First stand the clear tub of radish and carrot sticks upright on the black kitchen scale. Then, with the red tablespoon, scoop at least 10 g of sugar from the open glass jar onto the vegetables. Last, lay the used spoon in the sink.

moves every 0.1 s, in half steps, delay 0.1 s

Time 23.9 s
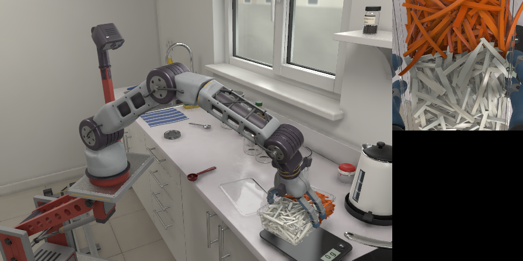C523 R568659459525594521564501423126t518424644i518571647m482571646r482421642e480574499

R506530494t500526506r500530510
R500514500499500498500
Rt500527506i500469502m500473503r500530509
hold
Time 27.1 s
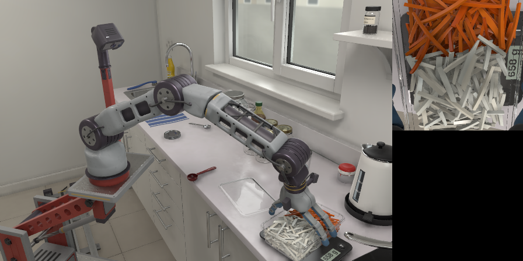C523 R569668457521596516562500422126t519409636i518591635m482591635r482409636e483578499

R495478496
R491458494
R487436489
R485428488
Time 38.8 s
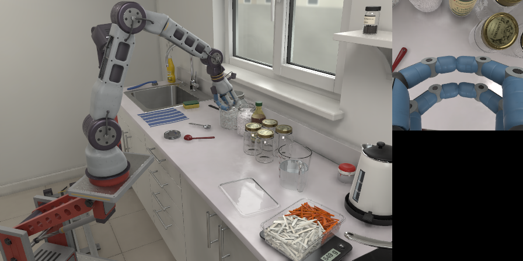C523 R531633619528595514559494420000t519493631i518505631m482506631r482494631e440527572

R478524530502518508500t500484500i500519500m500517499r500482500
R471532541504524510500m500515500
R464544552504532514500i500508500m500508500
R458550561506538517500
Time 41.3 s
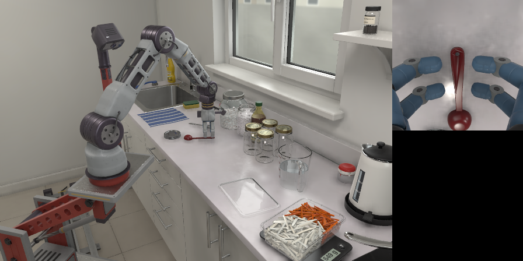C523 R508682655500600500502500400032t519476631i518524630m482524630r482476631e460552607

R500512500
hold
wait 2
R500502500
R500506500
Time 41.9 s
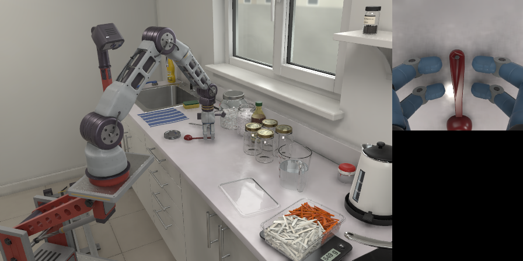C523 R508684655500600500502500400032t519476631i518524630m482524630r482476631e461554608

R498508501
R498508501
R500510500
R500510500
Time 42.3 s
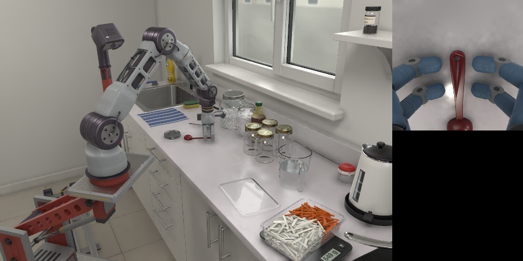C523 R508686655500600500502500400032t519476631i518524630m482524630r482476630e461554609

R500500500
Ri500500501m500500501
hold
hold
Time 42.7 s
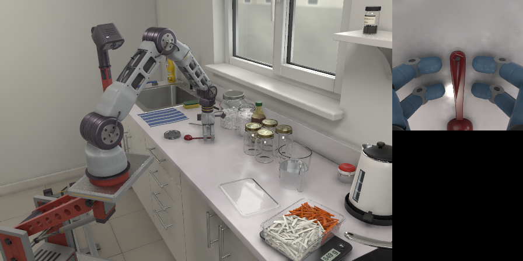C523 R508686655500600500502500400032t519476631i518524630m482524630r482476631e461554609

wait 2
Rt500503500i500497500m500497500r500503500
Rt500505500i500495500m500495500r500505500
Ri500495500m500495500r500505500
Rt500503500i500495500m500495500r500505500
Rt500502500i500495500m500495500r500505500
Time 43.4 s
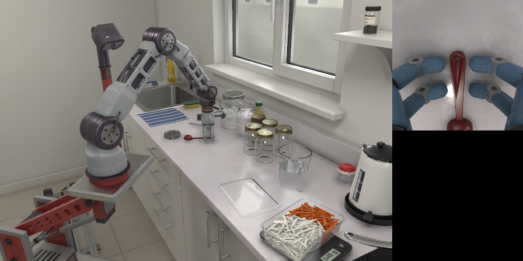C523 R508686655500600500502500400024t519480631i518520630m482520630r482480631e461554609

Rt500502500i500495500m500495500r500505500
Rt500503500i500495500m500495500r500505500
R502502499t500504500i500495500m500495500r500505500
Rt500504500i500495500m500495500r500502500
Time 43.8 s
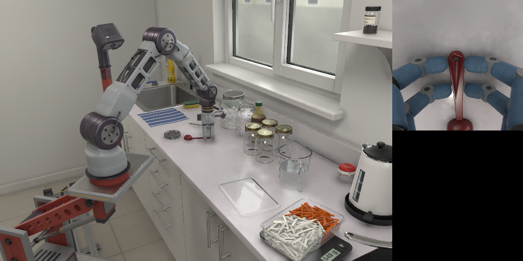C523 R508686655500600500502500400015t519483631i518514630m482514630r482486631e461554609

Rt500500499i500498499m500498499r500502499
Rt500502498i500496497m500495497r500505497
R500502500i500495497r500506497
Ri500496498
Rr500506497
Ri500495498
Rt500503498i500494497m500495497r500507496
Rm500494497r500508496
R500496500t500504498i500493496m500493496r500509495
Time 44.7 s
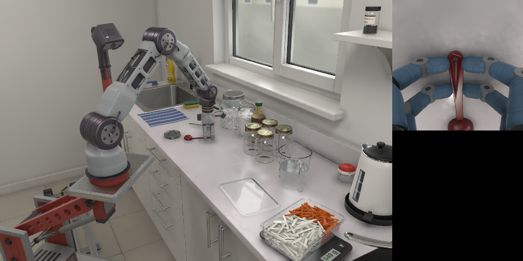C523 R508685655500600500502500400013t519484630i518513630m482513630r482486631e461554609

R500484500499500498500i500492496m500492496r500510495
R500466500t499505497i500491495m500491495r500511494
R498446501500498500500i500490495m500490495
R500440500500488500500t500506497i500489494m500490494r500512493
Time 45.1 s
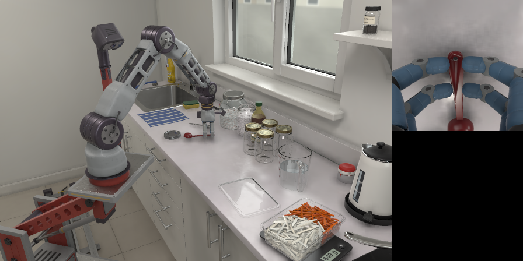C523 R508681655500600500502500400013t518484630i518513630m482513630r482486631e460552608

R502448499501470497500m500489494r500513493
R502464499504450495500
R501472497505436492500t500506497i500488493r500513492
R501478497504430491500
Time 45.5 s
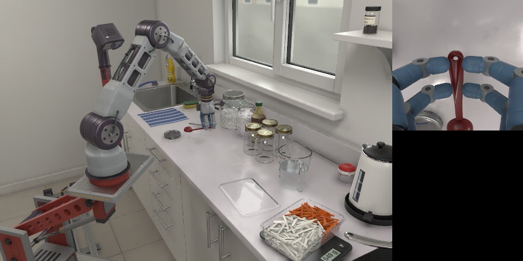C523 R508670655503600503534502406013t519484630i518513630m482513630r482486631e455546603

R501480497503428489500
R501480497502428487500
R501478497503426486500
R501480497501426486500
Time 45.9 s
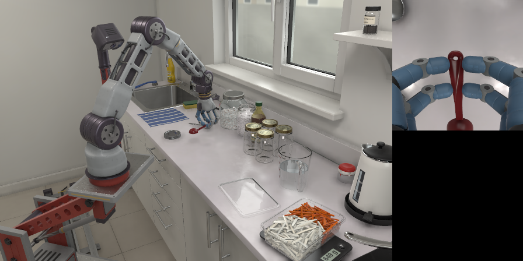C523 R508666654509599508577498437013t519484630i518513630m482513630r482486631e451542599

R501480497500428484500
R502480499498428482500
R501478497497428483500
R502478496500434477500
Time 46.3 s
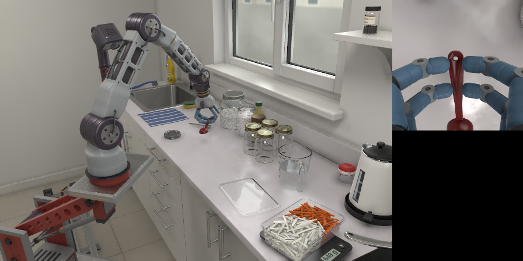C523 R509662654515598513597488478013t519484630i518513630m482513630r482486631e449539596

R501480495511448468500
R500486493517468466500
R501492495517486473500
R502496496515496482500
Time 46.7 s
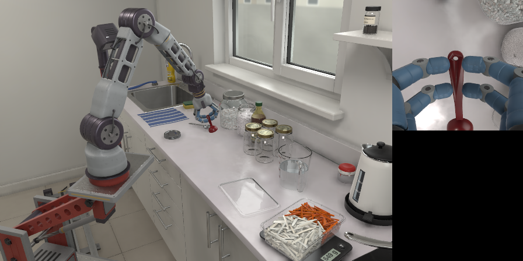C523 R509658653529592527594468508012t519484630i518513630m482513630r482486631e444534591

R502498496514500484500
R501498497515500486500
R497498499515500486500
R501498495520502479500
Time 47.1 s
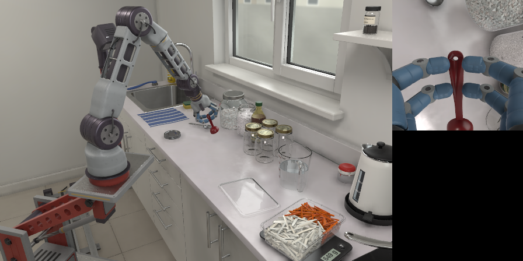C523 R510658653540584538590456504012t518484630i518513630m482513630r482486631e441532588

R505498492530502468500
R505498490536502459500
R503498493539500457500
R503502493539502457500
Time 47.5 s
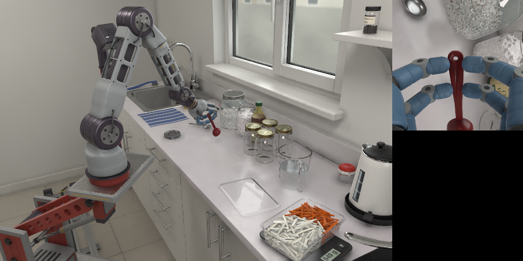C523 R511656652557563552577437492012t518484630i518513630m482513630r482486631e442533588

R504508495539502457500
R504514495539502457500
R505518497539500457500
R503522498536500459500
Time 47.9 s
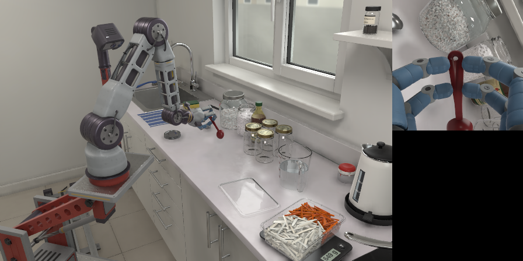C523 R512657651572522565553421469012t518484630i518513630m482513630r482486631e460549603

R503526498532500464500
R503524498526500470500
R503518498520500479500t500506498r500514491
R502510499513502487500
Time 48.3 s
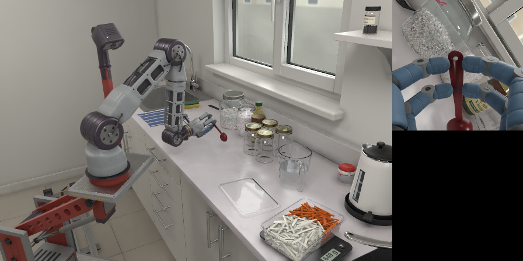C523 R513660651574497567537419455012t518484630i518513630m482513630r482486631e471566613

R500506500
hold
hold
R501506502500498500500
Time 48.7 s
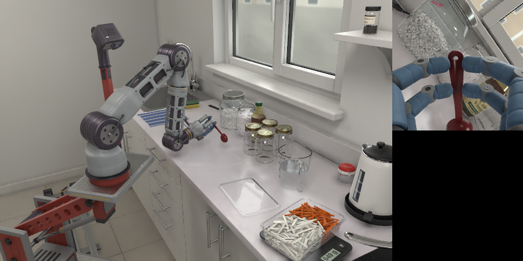C523 R513661651575491566534419451012t518485630i518513630m482513630r482486631e473573616

R501514502
R503518501
R501514502501500497500
R500508500
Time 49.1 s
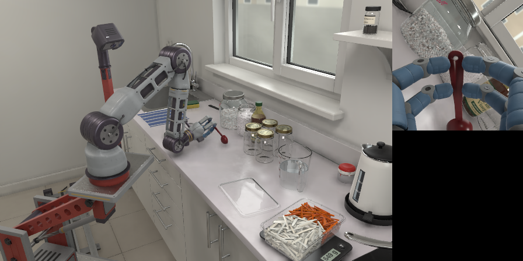C523 R513664651574491567534419451012t518485630i518513630m482513630r482486631e475575616

R500504500500500500500
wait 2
Rt500504498i500491495m500492496r500511494
Rt500501499i500497498m500497499r500504498
Rt500499500i500501500m500501500r500499500
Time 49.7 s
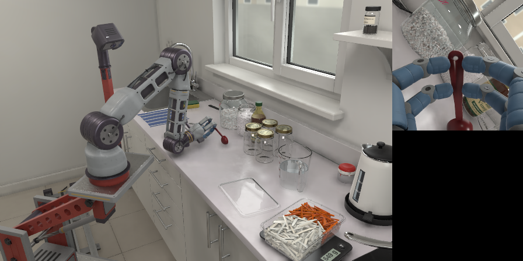C523 R513664651574490567533419451012t518485630i518513630m482513630r482486631e475577617

hold
Rt500499500i500502500
Rt500497500i500504500m500504500r500497500
Rt500494500i500507500m500507500r500494500
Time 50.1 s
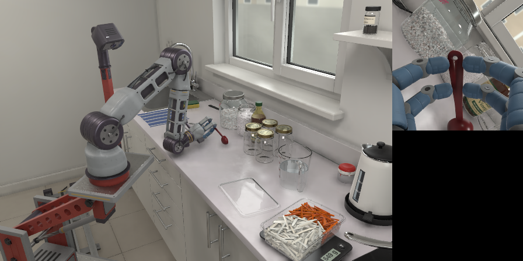C523 R513665651574490567533419451015t518483630i518514630m482514630r482485631e476577617

Rt500493500i500509500m500510500r500491500
hold
Rr500496500
hold
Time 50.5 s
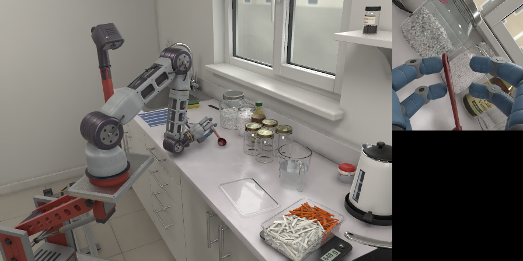C523 R513665651574490567533419451031t518476630i518523630m482523630r482477631e476577617

hold
hold
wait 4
R498502497496500505500
R494506494490500511500
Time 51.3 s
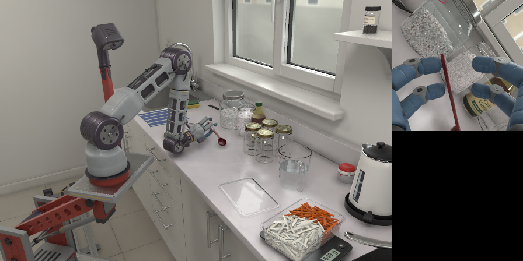C523 R513665651574490567533419451032t518476630i518524630m482524630r482476631e475577617

R490508492484500519500
R489510490480500524500
R488508488476500526500
R488506488474500530500
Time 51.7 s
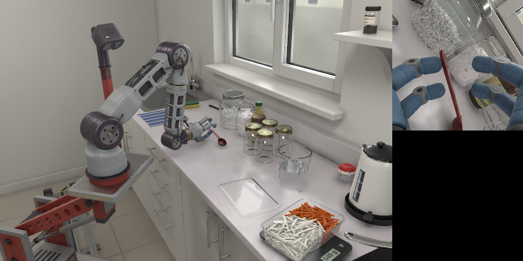C523 R512667649574506567543419460032t518476630i518524630m482524630r482476631e472569614

R489498490472500531500
R494494494474500530500
R495490496476500529500
R496488498476500526500
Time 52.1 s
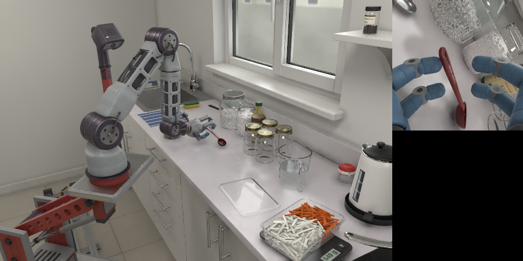C523 R510668647569537562561425476032t518476630i518524630m482524630r482476631e460549602

R496490498480500521500
R499494498486500516500
hold
hold
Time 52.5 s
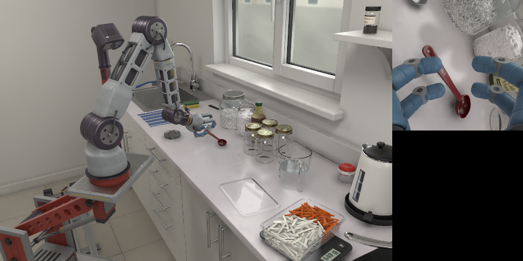C523 R509667647563552557571431484032t518476630i518524630m482524630r482476631e454542597

hold
hold
hold
hold
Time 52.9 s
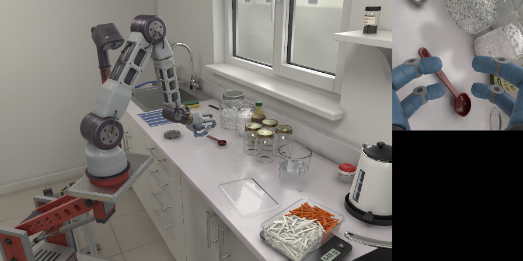C523 R509666647563553557571431485032t518476630i518524630m482524630r482476631e453541596

R499500503494500506500
R501500506488500512500
R502500511481500519500
R504502514476498526500
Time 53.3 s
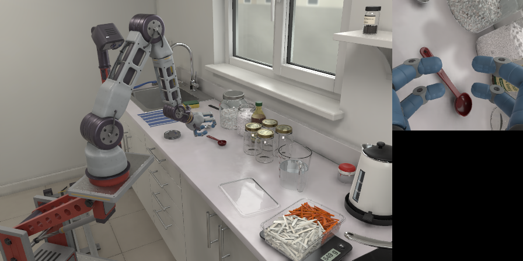C523 R509667647561558555574434488032t518476630i518524630m482524630r482476631e451540595

R504500518470498535500
R505500520463498539500
R505500523462496542500
R505502523462496542500
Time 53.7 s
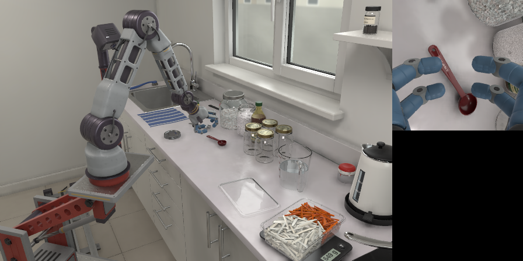C523 R509668651542583538589454503032t518476630i518524630m482524630r482476631e447536593

R505506520461492540500
R504510518461486536500
R506520513466472528500
R504524507470462520500
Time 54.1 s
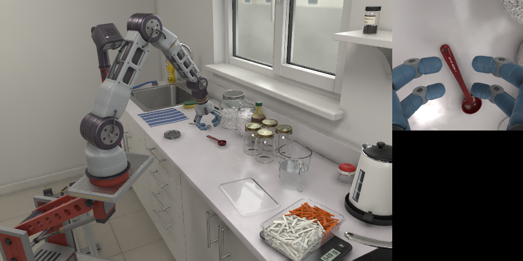C523 R510669654518597518596479516032t518476630i518524630m482524630r482476631e451540597

R504524502477462516500
R502520503484466512500
R504516502489476509500
R501510502493484507500
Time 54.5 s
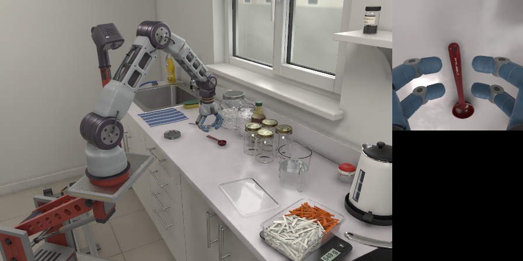C523 R510674655503600503590496543032t518476630i518524630m482524630r482476631e457548604

hold
R500502500
R500502500500500500500
hold
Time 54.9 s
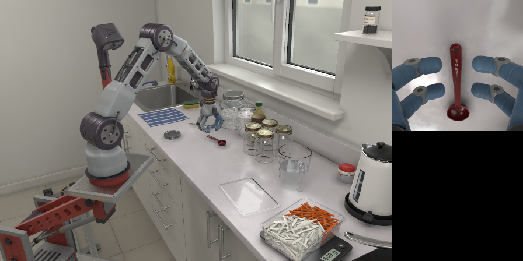C523 R510675655500600500587500550032t518476630i518524630m482524630r482476631e459550606

R500502500
R500512500
R501522497
R502530499
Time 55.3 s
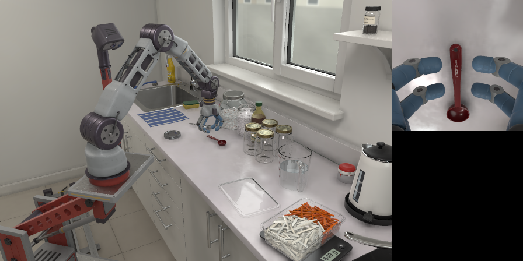C523 R510676655500600500587500550032t518476630i518524630m482524630r482476631e459551606

R502532499
R500530500
R500524500
hold
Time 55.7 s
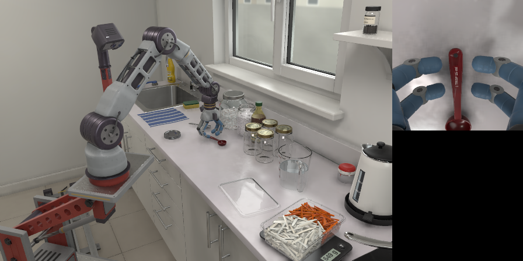C523 R511683655500600500587500550032t518476630i518524630m482524630r482476631e462554608

R500504500
hold
hold
R500502500
R500506500
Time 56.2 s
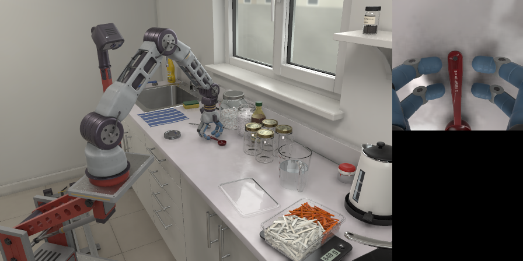C523 R511684655500600500587500550032t518476630i518524630m482524630r482476631e462555609

R500508500
R500508500
R500508500
R500500500
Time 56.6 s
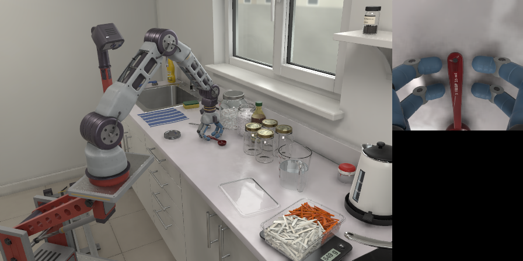C523 R511686655500600500587500550032t518476630i518524630m482524630r482476630e463555609

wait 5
Rt500501500
Rt500505500i500497500m500497500r500504500
Rt500506500i500495500m500496500r500505500
Rt500504500m500496500r500505500
Rt500502500i500495500m500496500r500505500
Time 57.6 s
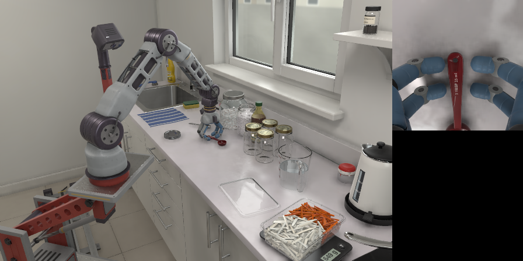C523 R511685655500600500587500550025t518480630i518521630m482522630r482479631e463555609

Rt500502500i500495500m500496500r500505500
Rt500502500m500496500r500505500
Rt500503500i500495500m500496500r500505500
Rt500503500i500495500m500496500r500505500
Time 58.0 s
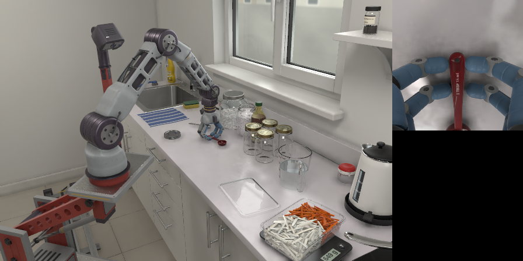C523 R511686655500600500587500550016t518483630i518515630m482517630r482485631e463555609

Rt500501500i500500501m500499501r500501500
R500502500t500500499i500498499m500498499r500503498
Rt500502498i500494496m500494497r500506496
Rt500504497i500492495m500492495r500508495
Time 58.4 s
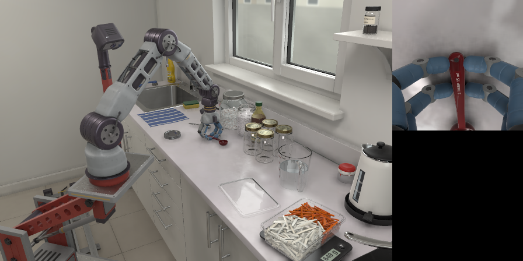C523 R511686655500600500587500550014t518484630i518514631m482516630r482487631e463555609

hold
Ri500493497m500493497
R500502500m500494497
hold
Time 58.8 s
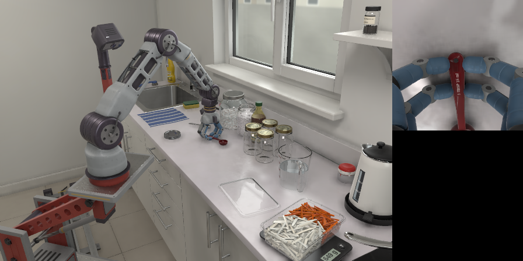C523 R511686655500600500587500550013t518484630i518513630m482515629r482487630e463555609

hold
R500502500
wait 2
R500490500499500498500t500505498i500492496m500492496r500509496
R500474500t500508496i500487493m500487493r500513493
R498452501i500486492r500514492
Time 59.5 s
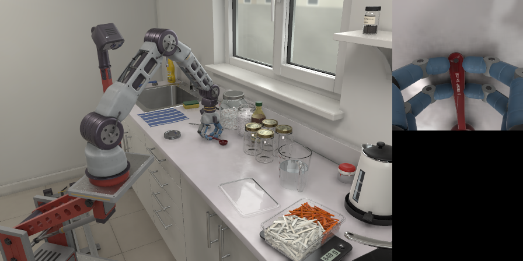C523 R511685655500600500587500550013t518484629i518513630m482515629r482487630e463555609

R500434500
R502418499501512497500
R506412494504524495500
R506412491509538495500
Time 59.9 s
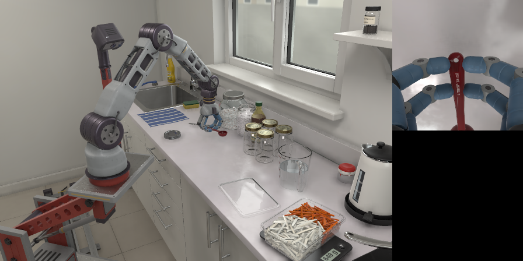C523 R511670655502600500589498545013t519485630i518513630m482514629r482487630e456546602

R510416489512548493500
R510420489514554492500
R513424490514556492500
R518428491515556493500
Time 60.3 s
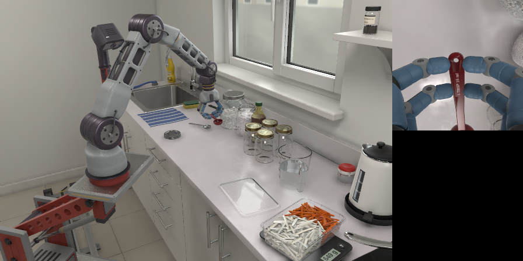C523 R513654653508599507598491516013t519485630i518513630m482514629r482487630e450539595

R525432492516556495500
R536436494517556497500
R546442498517556497500
R557448501517556497500
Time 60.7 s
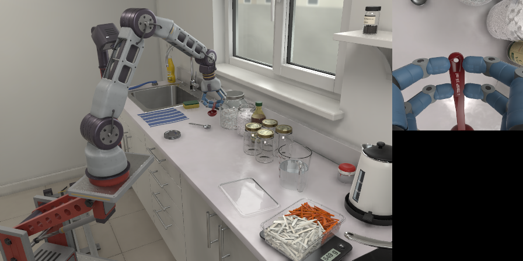C523 R518640651516598513596488474013t519485630i518513630m482514629r482487630e445534588

R567454502518556498500
R579464506520556497500
R588474514521552496500
R596486526521540492500
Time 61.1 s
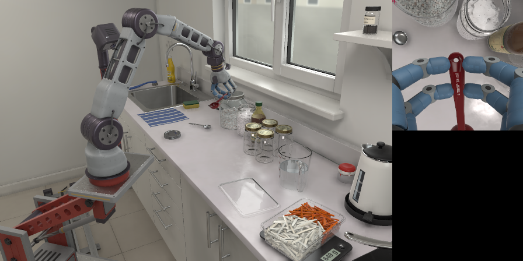C523 R535629653525595518573494432013t519485630i518513630m482514629r482487630e450536588

R598496538522528486500
R599498550521518480500
R593496556520508479500
R584494557517502478500
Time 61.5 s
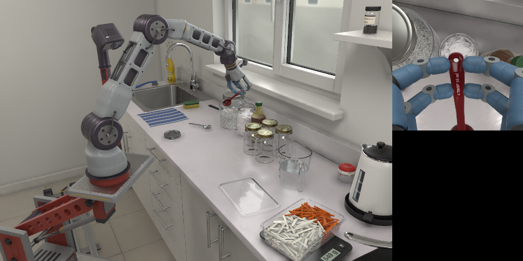C523 R556627661538589526559499419013t519485630i518513630m482514629r482487630e460544593

R573492551515500479500
R553494540513500483500
R535496526509500488500
R516498514
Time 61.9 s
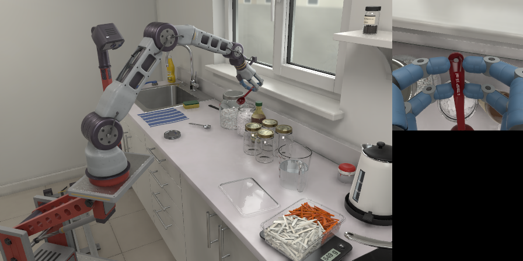C523 R569626670548581534558500419013t519485630i518513630m482514629r482487630e465549596

hold
hold
R500500500
R500500500501500497500
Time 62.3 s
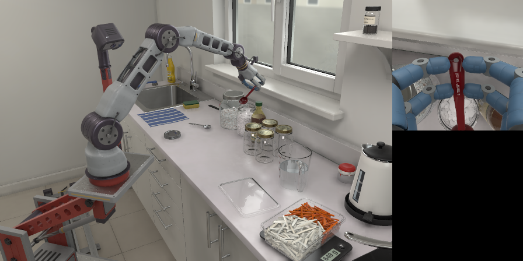C523 R571626672550579535558500419013t519485630i518513630m482514629r482487630e466550597

R500496500505500492500
R497492499511498487500
R495486499517498478500
R493480500522500470500
